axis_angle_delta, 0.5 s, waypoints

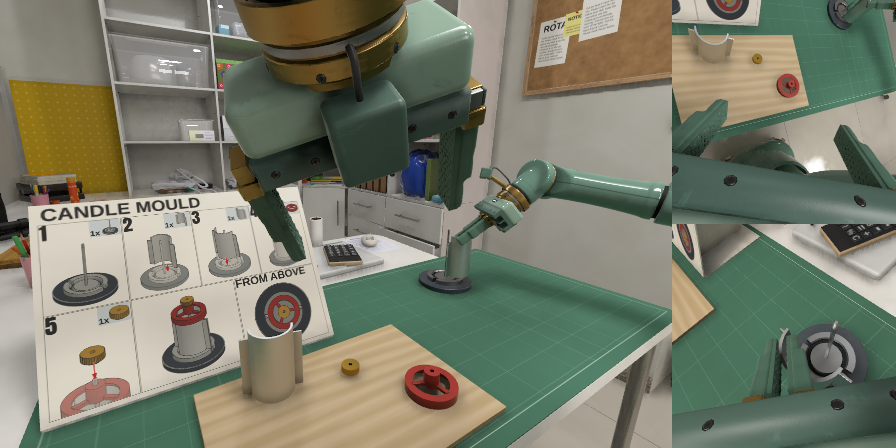R 622 -374 890, 47 59 -65, 78 -63 0, 8. L 385 130 1053, 35 -52 -77, -51 -80 31, 110. Camera 213 289 1105, 78 -58 -24, -59 -80 0

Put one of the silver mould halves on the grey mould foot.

right position: 1.2 -0.1 -0.2; rotation: -0.61 0.61 0.51 0.2; gripper: 0.0
left position: 0.1 0.0 -0.1
